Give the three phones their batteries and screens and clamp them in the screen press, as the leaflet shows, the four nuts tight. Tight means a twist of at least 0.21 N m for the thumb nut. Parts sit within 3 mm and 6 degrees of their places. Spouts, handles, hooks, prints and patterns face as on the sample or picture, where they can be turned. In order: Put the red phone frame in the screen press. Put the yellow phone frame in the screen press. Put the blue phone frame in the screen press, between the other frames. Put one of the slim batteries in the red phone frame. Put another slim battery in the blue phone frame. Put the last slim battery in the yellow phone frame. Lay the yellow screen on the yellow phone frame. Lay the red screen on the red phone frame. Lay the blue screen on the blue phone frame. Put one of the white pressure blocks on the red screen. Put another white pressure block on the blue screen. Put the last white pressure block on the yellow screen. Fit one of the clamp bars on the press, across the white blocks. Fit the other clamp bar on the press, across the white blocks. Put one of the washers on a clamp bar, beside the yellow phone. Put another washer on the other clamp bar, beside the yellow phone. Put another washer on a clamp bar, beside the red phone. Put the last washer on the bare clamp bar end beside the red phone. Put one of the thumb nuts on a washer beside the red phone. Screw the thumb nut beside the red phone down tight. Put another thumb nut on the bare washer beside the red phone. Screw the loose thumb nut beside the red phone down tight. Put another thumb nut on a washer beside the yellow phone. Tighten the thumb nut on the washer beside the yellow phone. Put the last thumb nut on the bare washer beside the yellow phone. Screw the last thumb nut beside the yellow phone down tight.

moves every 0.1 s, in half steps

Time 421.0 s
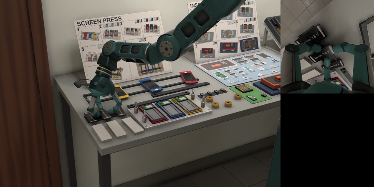C527 R465681559500600500559500581034t500473636i521512635m478513636e527603537

R510476505t500504498i496498498m505497497
R528460510t500503499i498498499m503498499
R548448514500502500500m503498498
R571444514t500503498
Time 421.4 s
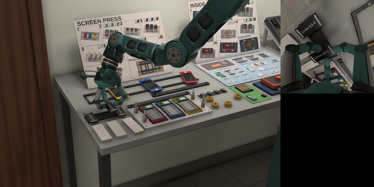C527 R472672561500600500560500580034t500474636i520512635m478513636e533608535

R586448509t500504498i497498499m504497498
R597460503i496497498m505497498
R604474497t500505497m505496497
R605490488499498498500
